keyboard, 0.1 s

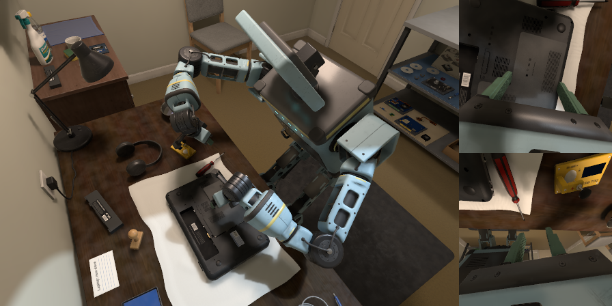R -84 795 763, 30 86 40, -80 0 61, 42. L -4 870 525, -19 92 34, 85 -2 52, 92. Base. Camera 923, 1 75 66, 100 -2 0

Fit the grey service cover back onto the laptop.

L> z15
